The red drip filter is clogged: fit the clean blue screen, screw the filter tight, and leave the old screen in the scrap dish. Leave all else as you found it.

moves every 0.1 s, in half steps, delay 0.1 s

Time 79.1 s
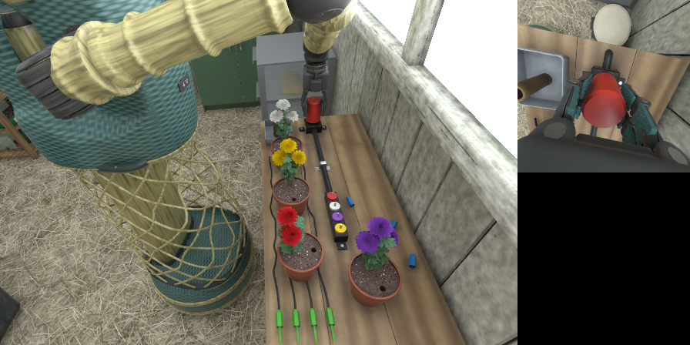C545 R537646468501600500596499471049e518523369

R500500500500606502500
R500500500500606504500
R502500500500608504500
R502502500502606502500e488464529
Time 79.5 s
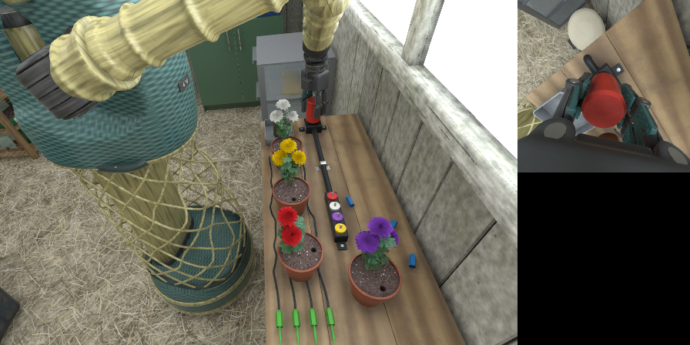C545 R537646468500600499546499411049e516517374

R500502500502606500500
R500502500500606500500
R502502500500606500500
R500502500500606500500
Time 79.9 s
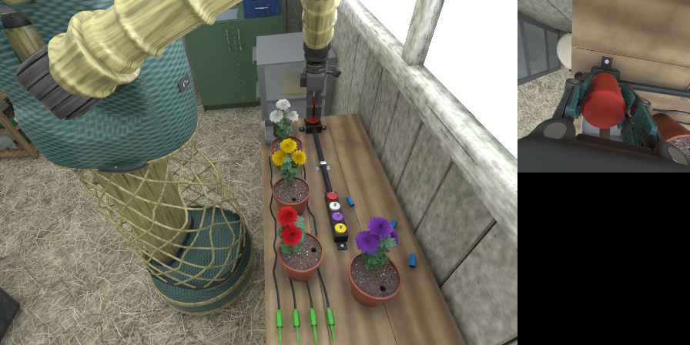C545 R537646468500600500478500403049e514510380

R500502500500608500500
R500502498500606500500e476454556
R500502498500606500500
R500502498498606500500
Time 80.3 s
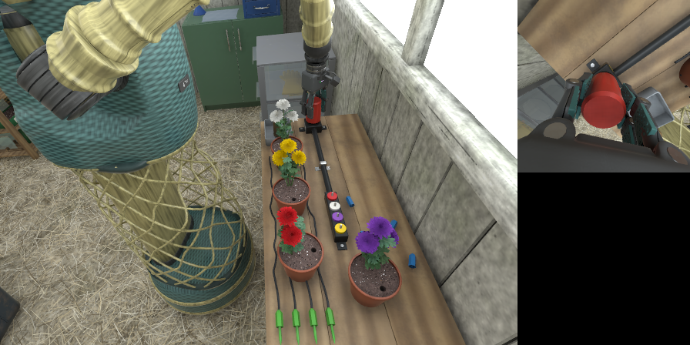C545 R537646468500600501414500448049e510501389

R500502498498604500500
R500502498498574502500
R500502498498532502500
hold
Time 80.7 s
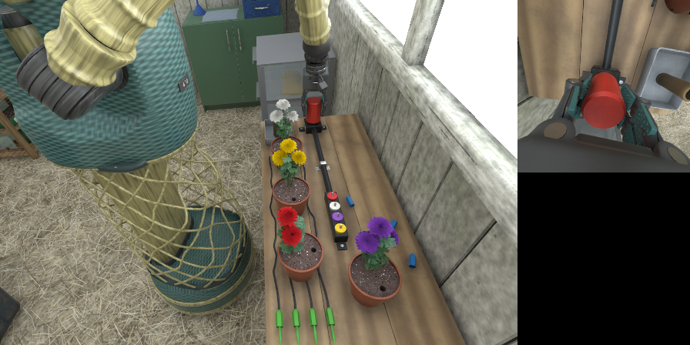C545 R537646468500600501402500518049e504493402

hold
R500500500500500500500
hold
hold
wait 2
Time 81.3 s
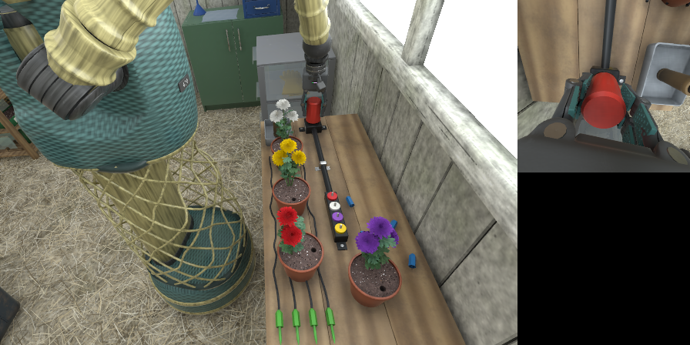C545 R537646468500600501402500520049e504493402

hold
hold
hold
R500500500500500500517
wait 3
R500500500500496500500
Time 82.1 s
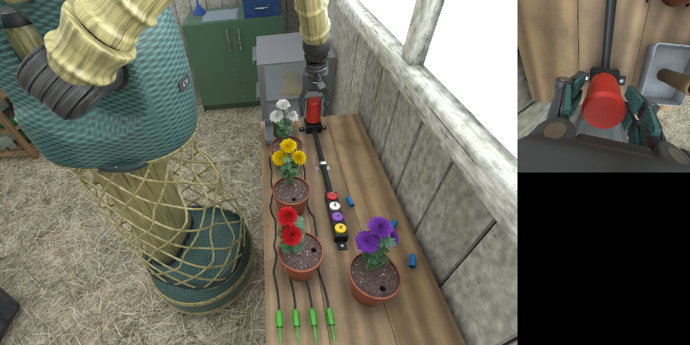C545 R537646468500600501402500520066e504493402

R500500500498464500500
R500500500498422500500
R500502498500398500500
R500502498500394500500
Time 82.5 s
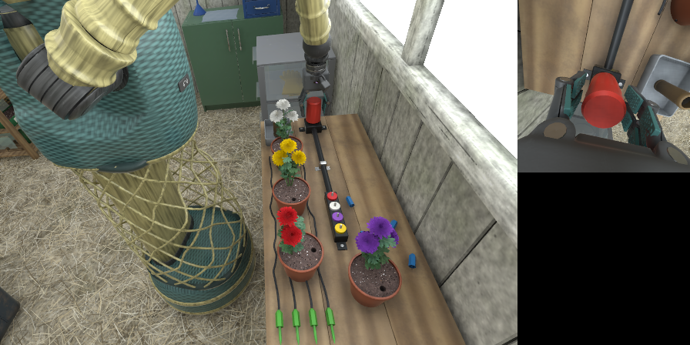C545 R537646468500600500400500491066e506496397

R500500500500396500500
R500498502500394500500e522544448
R500500500500394500500
R500500498500394498500
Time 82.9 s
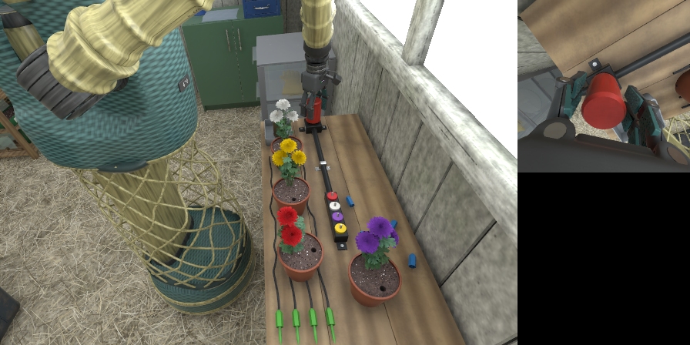C545 R537646468500600500437500422066e512506384

R500500500502394498500
R498500500500394500500e514538465
R500500500500394500500
R500500502500394500500
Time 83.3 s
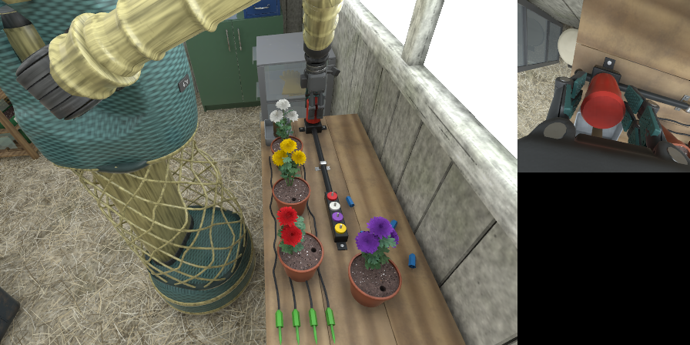C545 R537646468500600500512500401066e516515375

R498500500500394500500
R500500500500394500500
R500500500500394498500e507528481
R500500502502394500500
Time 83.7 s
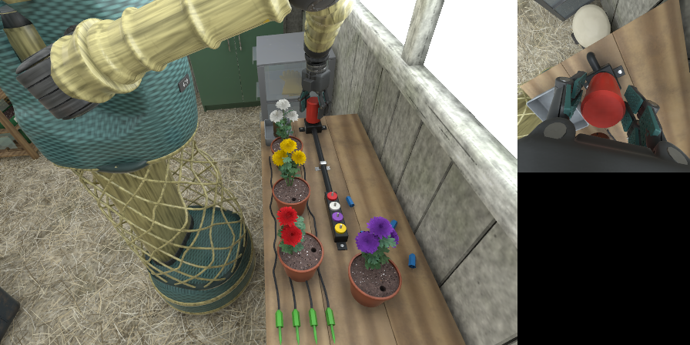C545 R537646468500600500585500447066e518525368

R500500500500396500500
R498500500500396500500
R498500500500396498500
R500500500500398498500
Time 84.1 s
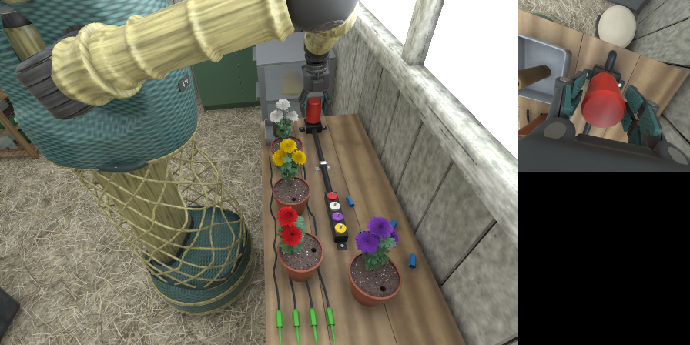C545 R537646468500600500599500514066e519529365

R500500500500398500500
R500500500500400500500
R500502502500426500500
R500500502500466500500
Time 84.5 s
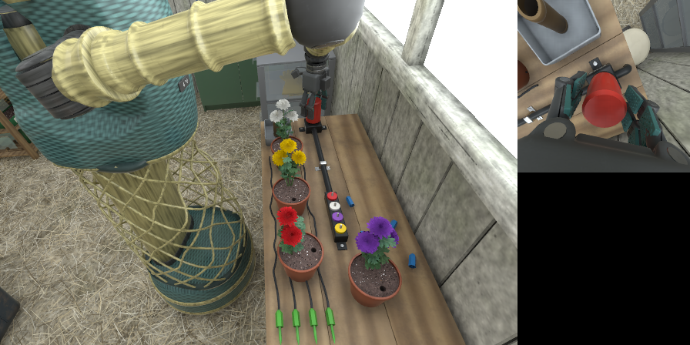C545 R537646468500600500562500579066e520534362

hold
hold
R498500500500500500460
R498500500500500500460
